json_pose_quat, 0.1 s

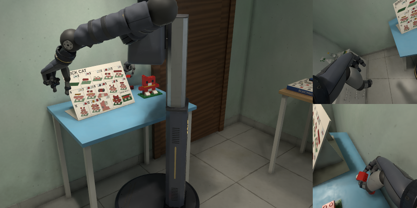R 293 -549 132, 0 39 -92, 100 -1 0, 16, tips 15 24 124, 15 66 125, 6 45 63, -10 43 56, -22 42 51. L 291 449 373, 0 0 -100, -94 34 0, 31, tips 15 -15 124, 15 -78 125, 6 -43 74, -10 -40 66, -21 -40 59. Base. Camera -213 1351 722, 14 -91 -39, -99 -15 -1
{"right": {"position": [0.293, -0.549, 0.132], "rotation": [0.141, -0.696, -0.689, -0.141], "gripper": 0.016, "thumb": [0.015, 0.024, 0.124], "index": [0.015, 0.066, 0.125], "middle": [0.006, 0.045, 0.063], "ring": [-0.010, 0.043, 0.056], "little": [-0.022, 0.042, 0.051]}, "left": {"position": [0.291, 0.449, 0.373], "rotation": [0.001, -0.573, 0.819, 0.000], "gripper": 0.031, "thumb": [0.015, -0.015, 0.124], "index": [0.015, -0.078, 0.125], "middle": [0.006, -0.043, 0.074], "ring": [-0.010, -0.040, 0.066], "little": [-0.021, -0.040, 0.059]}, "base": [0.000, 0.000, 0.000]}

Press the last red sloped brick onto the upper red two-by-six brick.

{"right": {"position": [0.278, -0.552, 0.145], "rotation": [0.142, -0.737, -0.640, -0.164], "gripper": 0.001, "thumb": [0.016, 0.036, 0.122], "index": [0.017, 0.056, 0.123], "middle": [0.006, 0.045, 0.062], "ring": [-0.010, 0.043, 0.055]}, "left": {"position": [0.291, 0.449, 0.374]}}
